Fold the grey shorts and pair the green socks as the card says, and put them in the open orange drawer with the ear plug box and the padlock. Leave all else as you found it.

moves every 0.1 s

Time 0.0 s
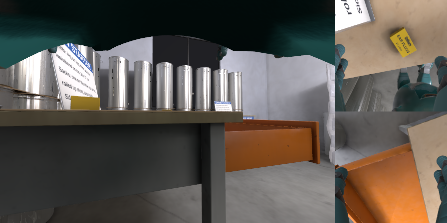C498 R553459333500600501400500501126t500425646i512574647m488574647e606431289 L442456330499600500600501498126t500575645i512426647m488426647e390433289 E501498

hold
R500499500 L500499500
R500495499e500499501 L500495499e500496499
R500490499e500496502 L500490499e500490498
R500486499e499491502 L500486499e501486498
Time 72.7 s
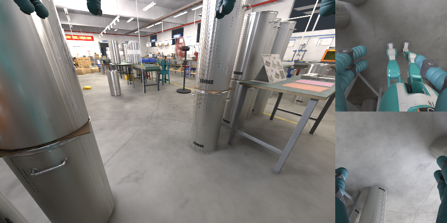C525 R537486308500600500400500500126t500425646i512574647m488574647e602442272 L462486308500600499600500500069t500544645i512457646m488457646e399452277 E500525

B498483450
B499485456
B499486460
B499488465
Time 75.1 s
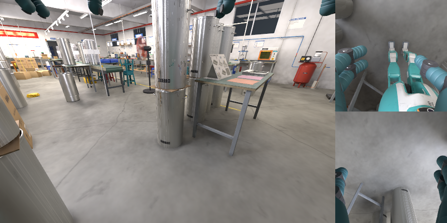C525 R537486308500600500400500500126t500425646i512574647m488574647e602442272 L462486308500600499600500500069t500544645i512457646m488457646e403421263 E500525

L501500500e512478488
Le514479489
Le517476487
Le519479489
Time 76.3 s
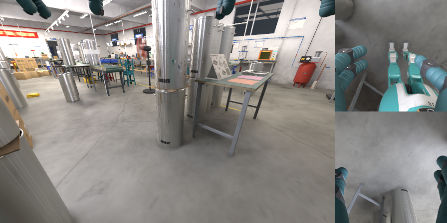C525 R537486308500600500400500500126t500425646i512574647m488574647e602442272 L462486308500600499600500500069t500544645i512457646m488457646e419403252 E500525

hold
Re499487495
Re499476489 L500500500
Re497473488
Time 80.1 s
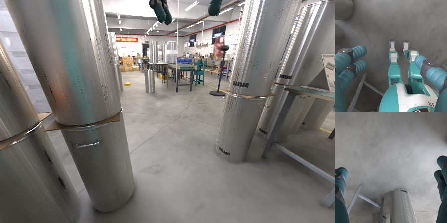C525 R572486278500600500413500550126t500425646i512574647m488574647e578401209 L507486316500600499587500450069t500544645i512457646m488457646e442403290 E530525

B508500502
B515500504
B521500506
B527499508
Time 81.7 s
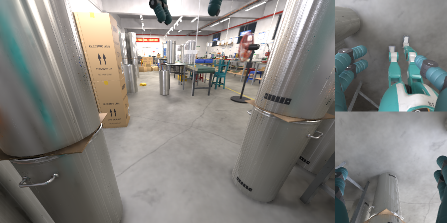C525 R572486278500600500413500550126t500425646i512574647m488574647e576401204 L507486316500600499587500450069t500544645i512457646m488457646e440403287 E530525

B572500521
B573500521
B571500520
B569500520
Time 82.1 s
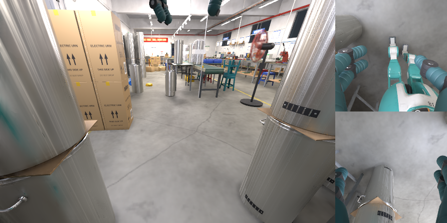C526 R572486278500600500413500550126t500425646i512574647m488574647e576401204 L507486316500600499587500450069t500544645i512457646m488457646e440403286 E530525

B567500520
R499499499 B565500519
B561500518
B558500517
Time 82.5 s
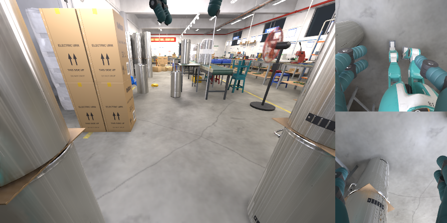C526 R572486278500600500413500550126t500425646i512574647m488574647e576401205 L507486316500600499587500450069t500544645i512457646m488457646e440403287 E530525

B554500516
B549500514
B544500513
B538500511
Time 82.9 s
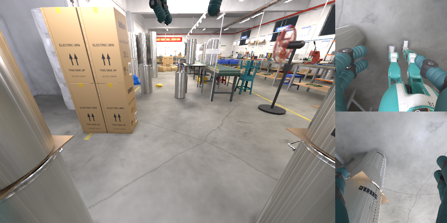C526 R572486278500600500413500550126t500425646i512574647m488574647e577401206 L507486316500600499587500450069t500544645i512457646m488457646e441403288 E530525

B533500509
B527500508
B521500506
B514500504
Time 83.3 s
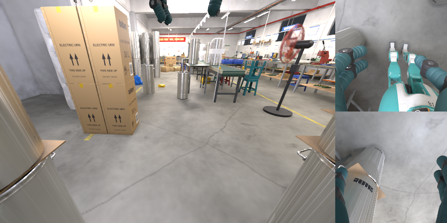C526 R572486278500600500413500550126t500425646i512574647m488574647e577401207 L507486316500600499587500450069t500544645i512457646m488457646e441403289 E530525

B508500502
B504500502
B505500504
B511501507
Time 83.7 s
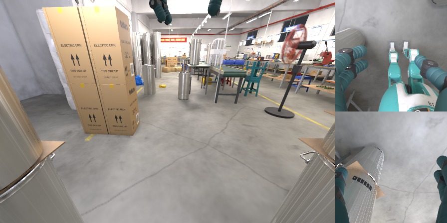C525 R572486278500600500413500550126t500425646i512574647m488574647e578401208 L507486316500600500587500450069t500544645i512457646m488457646e442403290 E530525

B518502511
B525502516
B531503521
B536504524
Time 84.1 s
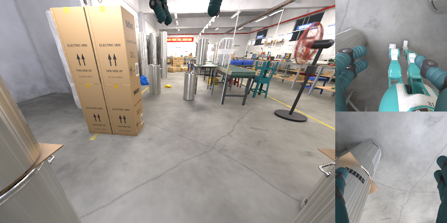C525 R572486278500600500413500550126t500425646i512574647m488574647e577401206 L507486316500600500587500450069t500544645i512457646m488457646e441403288 E530525

B542505527
B547505530
B551506534
B555507537
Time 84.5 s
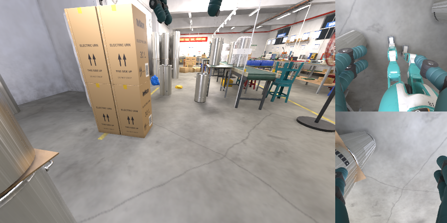C525 R572486278500600500413500550126t500425646i512574647m488574647e577401205 L507486316500600499587500450069t500544645i512457646m488457646e441403288 E530525

B559507539
B563508542
B565508543
B567509544
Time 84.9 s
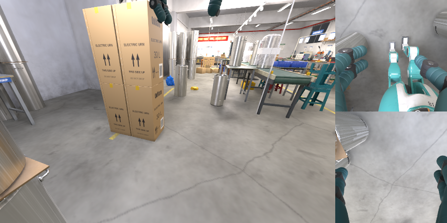C525 R572486278500600500413500550126t500425646i512574647m488574647e576401204 L507486316500600499587500450069t500544645i512457646m488457646e441403287 E530525

B569509546
B571509547
B572509548
B572510548
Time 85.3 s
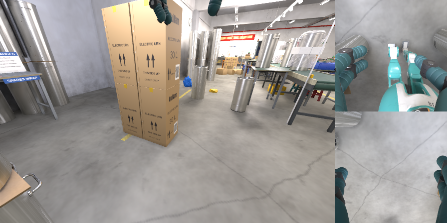C525 R572486278500600500413500550126t500425646i512574647m488574647e576401203 L507486316500600499587500450069t500544645i512457646m488457646e441403287 E530525

B571510547
B570509547
B568509546
B567508544
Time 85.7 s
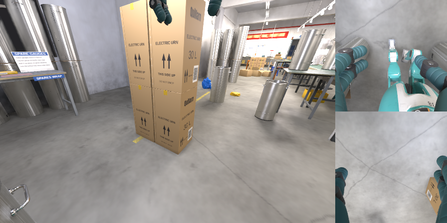C525 R572486278500600500413500550126t500425646i512574647m488574647e576401204 L507486316500600499587500450069t500544645i512457646m488457646e441403287 E530525

B564508542
B560508540
B557507538
B553506535
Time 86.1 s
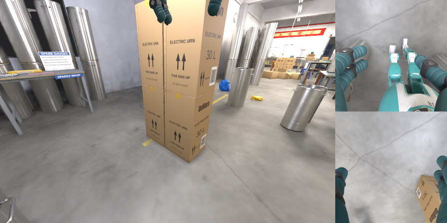C526 R572486278500600500413500550126t500425646i512574647m488574647e577401204 L507486316500600499587500450069t500544645i512457646m488457646e441403287 E530525

B549506532
B544505529
B539504526
B532503522
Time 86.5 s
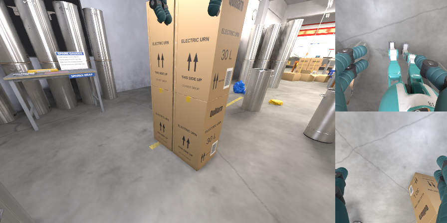C526 R572486278500600500413500550126t500425646i512574647m488574647e577401206 L507486316500600499587500450069t500544645i512457646m488457646e441403288 E530525

B526503517
B521502513
B515501510
B508501506
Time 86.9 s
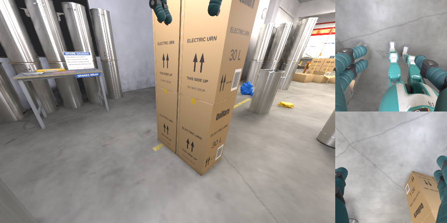C526 R572486278500600500413500550126t500425646i512574647m488574647e578401207 L507486316500600499587500450069t500544645i512457646m488457646e441403289 E530525

hold
hold
hold
hold
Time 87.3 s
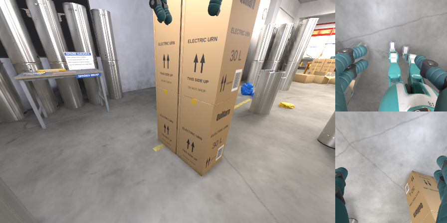C525 R572486278500600500413500550126t500425646i512574647m488574647e578401209 L507486316500600500587500450069t500544645i512457646m488457646e442403290 E530525

hold
hold
hold
hold
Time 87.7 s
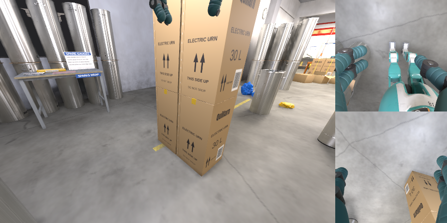C525 R572486278500600500413500550126t500425646i512574647m488574647e578401208 L507486316500600499587500450069t500544645i512457646m488457646e442403290 E530525

hold
hold
E494501
E473504
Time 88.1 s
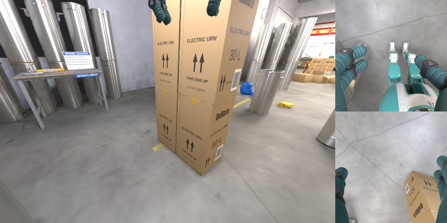C526 R571486279500600500413500548126t500425646i512574647m488574647e578401209 L505486316500600499587500451069t500544645i512457646m488457646e441403289 E529525

E442509
E414514
E402517
E411515
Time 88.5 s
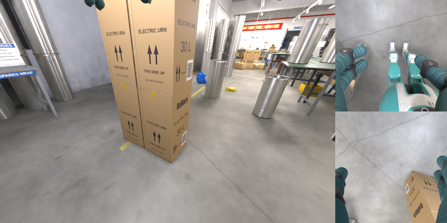C529 R549485301500600500401500516126t500425646i512574647m488574647e580400238 L475485313500600499599500484069t500544645i512457646m488457646e424402265 E509528

E439510
hold
hold
hold
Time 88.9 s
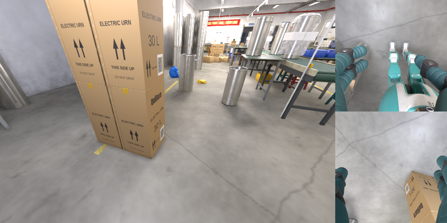C530 R538485308500600500400500500126t500425646i512574647m488574647e578399250 L463484308500600499600500500069t500544645i512457646m488457646e419401253 E500530

hold
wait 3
B502500502
B507500507
B513501512
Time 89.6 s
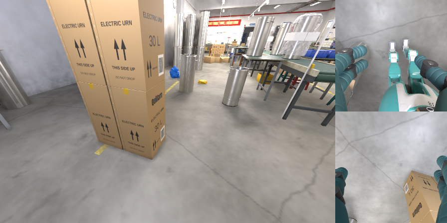C530 R537484308500600500400500500126t500425646i512574647m488574647e578399250 L462484308500600500600500500069t500544645i512457646m488457646e419401253 E500530

B519501518
B525501524
B531502529
B537502534
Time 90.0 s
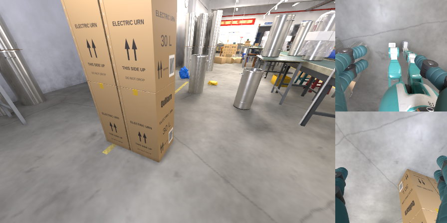C530 R537484308500600500400500500126t500425646i512574647m488574647e578399248 L462484308500600500600500500069t500544645i512457646m488457646e420401252 E500530

B541503538
B546503543
B550504548
B554504552
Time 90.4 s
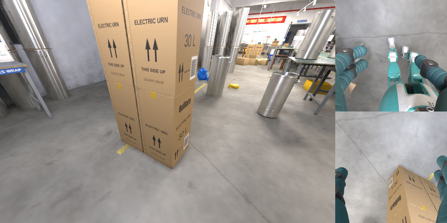C530 R537485308500600500400500500126t500425646i512574647m488574647e579399246 L462484308500600500600500500069t500544645i512457646m488457646e420401251 E500530

B558505555
B562506558
B564506561
B566506563
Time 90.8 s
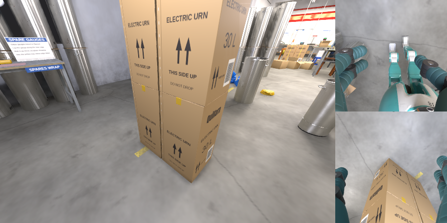C530 R537485308500600500400500500126t500425646i512574647m488574647e579399245 L462484308500600499600500500069t500544645i512457646m488457646e420401251 E500530

B569506565
B570506566
B572507568
B573507569
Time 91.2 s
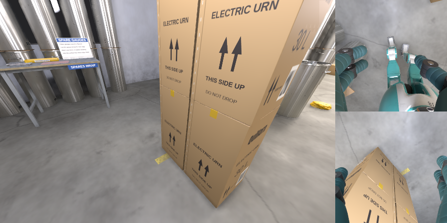C530 R537485308500600500400500500126t500425646i512574647m488574647e579399245 L462484308500600500600500500069t500544645i512457646m488457646e420401251 E500530

B573507569
B572507569
B571507568
B570507566
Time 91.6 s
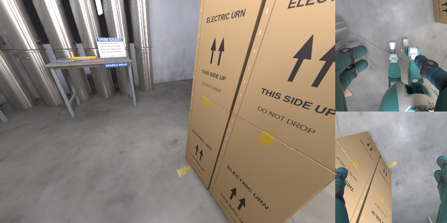C530 R537485308500600500400500500126t500425646i512574647m488574647e579399245 L462484308500600499600500500069t500544645i512457646m488457646e420401251 E500530

B568507564
B566506562
B563505560
B559505557
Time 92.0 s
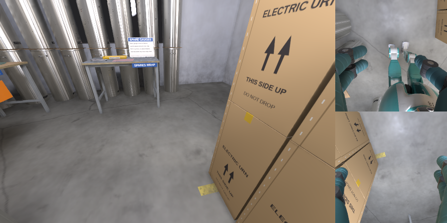C530 R537485308500600500400500500126t500425646i512574647m488574647e579399245 L462484308500600499600500500069t500544645i512457646m488457646e420401251 E500530

B556505553
B552504550
B548503545
B543503541
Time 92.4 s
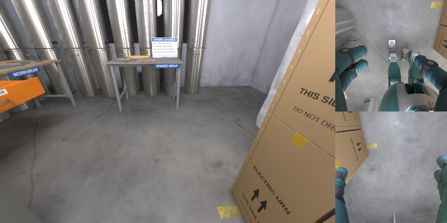C530 R537485308500600500400500500126t500425646i512574647m488574647e579399247 L462485308500600499600500500069t500544645i512457646m488457646e420401251 E500530

B538503536
B533502532
B528501526
B522501521
